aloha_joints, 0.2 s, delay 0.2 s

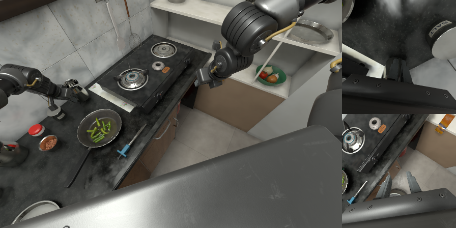R joints 124 37 -127 142 -64 -25 8, 470 -265 275, 50 1 -87, 1 -100 0, 40. L joints 81 26 -114 38 -45 16 94, 735 376 69, 32 -12 -94, 34 94 -1, 8. Torso joints 818. Base. Head -17 58. Camera 117 -20 679, 51 -16 -85, -29 -96 0
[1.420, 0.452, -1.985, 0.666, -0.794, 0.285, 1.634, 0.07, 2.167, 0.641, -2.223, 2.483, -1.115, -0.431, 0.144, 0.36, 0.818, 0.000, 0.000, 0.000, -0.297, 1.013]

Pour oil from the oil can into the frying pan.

[1.374, 0.431, -1.986, 0.613, -0.753, 0.284, 1.620, 0.30, 2.166, 0.642, -2.223, 2.482, -1.114, -0.432, 0.142, 0.36, 0.818, 0.000, 0.000, 0.000, -0.297, 1.013]
